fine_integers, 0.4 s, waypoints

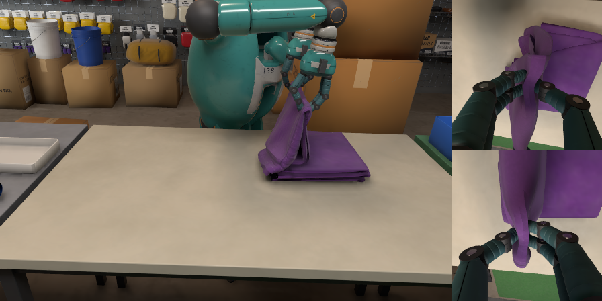R 445 -261 219, -8 -8 -99, 70 71 -11, 4, tips 0 -18 145, 12 3 146, -12 3 146. L 312 -133 218, -6 -10 -99, 70 70 -11, 2, tips 0 13 144, 12 -6 147, -12 -7 146. Base. Camera 895 -1055 533, -61 65 -46, 72 69 3
44457,-26135,21937,-11762,-28661,1639,376,0,-1786,14454,1151,319,14596,-1152,281,14590,31212,-13287,21808,-11887,-28858,1836,207,0,1254,14406,1151,-584,14656,-1152,-742,14558,0,0,0

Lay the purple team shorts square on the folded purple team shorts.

52760,-17693,11206,-11442,-28120,3260,59,0,1320,12777,1151,-2115,13187,-1151,-2132,13194,39472,-4993,11095,-11616,-28285,3575,0,0,-1639,12669,1151,1932,13236,-1152,1456,13356,6,5,-1
